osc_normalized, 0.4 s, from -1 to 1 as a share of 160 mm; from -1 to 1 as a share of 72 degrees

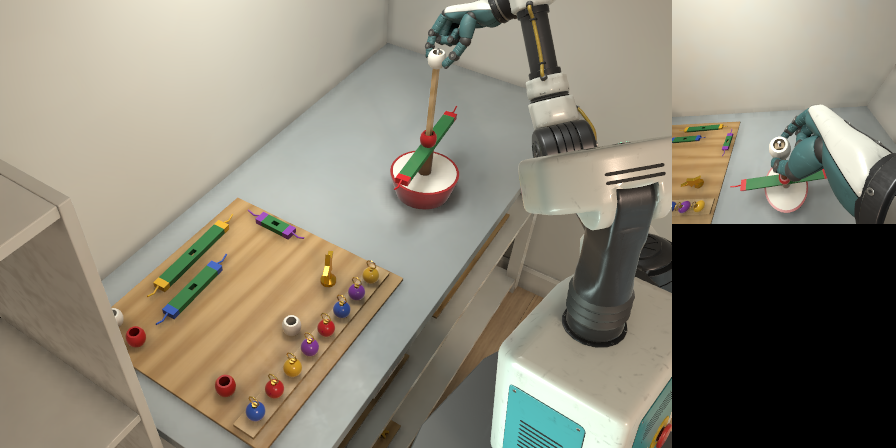R 600 -476 355, 9 61 -79, 99 -17 -2, 19, tips 14 22 124, 15 68 125, 7 45 63, -10 43 56, -22 42 51. Base. Camera -80 533 1074, 49 -52 -70, -73 -69 0

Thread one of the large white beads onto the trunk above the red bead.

[-0.003, 0.003, -0.353, 0.000, 0.000, 0.000, 0.91, 0.003, -0.025, 0.006, -0.005, 0.014, 0.007, 0.000, 0.000, 0.000, 0.000, 0.000, 0.000, 0.000, 0.000, 0.000, 0.000, 0.000, 0.000]
